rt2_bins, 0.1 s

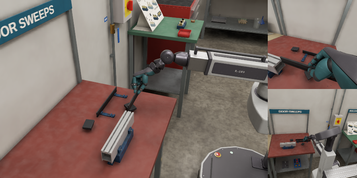R 708 213 125, 4 54 -84, 100 -6 2, 0, tips 15 40 121, 23 55 121, 7 55 122, -8 28 65, -17 31 57. Base. Camera 417 1191 834, 25 -79 -56, -95 -30 0

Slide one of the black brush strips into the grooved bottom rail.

0 128 129 128 128 128 128 255 128 128 128 128 128 128 128 128 128 128 128 128 128 128 128 128 128 128
